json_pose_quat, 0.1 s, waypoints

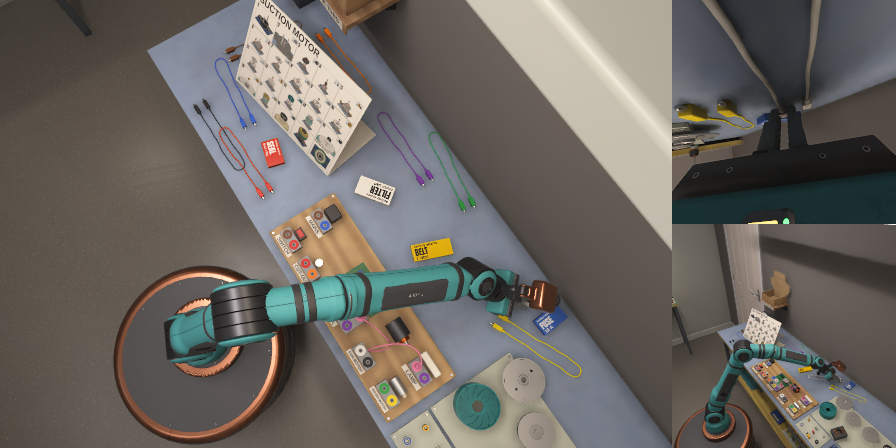R 668 -723 21, 24 -73 -63, 95 31 0, 11. Base. Camera 328 -370 1268, 18 14 -97, 57 -82 -1
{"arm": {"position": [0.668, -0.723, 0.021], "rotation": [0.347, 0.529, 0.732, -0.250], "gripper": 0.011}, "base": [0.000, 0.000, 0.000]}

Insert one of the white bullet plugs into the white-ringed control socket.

{"arm": {"position": [0.653, -0.687, 0.082], "rotation": [0.303, 0.584, 0.711, -0.248], "gripper": 0.000}}
